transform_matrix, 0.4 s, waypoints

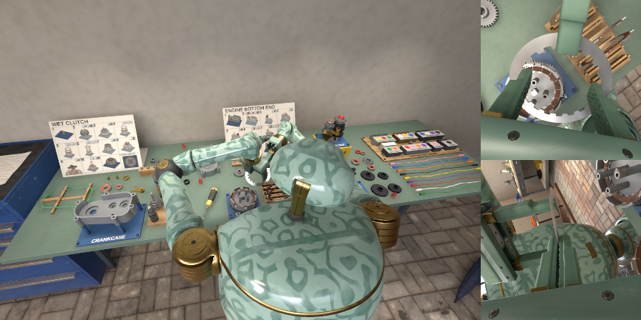R 478 -38 215, -65 67 -35, 25 -25 -94, 1. L 444 -3 206, 25 -25 -94, -77 -64 -3, 64. Base. Camera -191 174 865, 74 -12 -67, -17 -99 -1
right matrix: 0.715 0.248 -0.653 0.478 0.699 -0.252 0.669 -0.038 0.002 -0.935 -0.354 0.215; gripper: 0.001
left matrix: 0.588 -0.770 0.248 0.444 -0.729 -0.637 -0.249 -0.003 0.349 -0.034 -0.936 0.206; gripper: 0.064
base: 0.000 0.000 0.000

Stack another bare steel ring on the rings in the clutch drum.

right matrix: 0.715 0.248 -0.653 0.477 0.699 -0.252 0.670 -0.039 0.002 -0.936 -0.353 0.216; gripper: 0.016
left matrix: 0.588 -0.770 0.247 0.443 -0.730 -0.637 -0.249 -0.003 0.349 -0.034 -0.937 0.206; gripper: 0.078
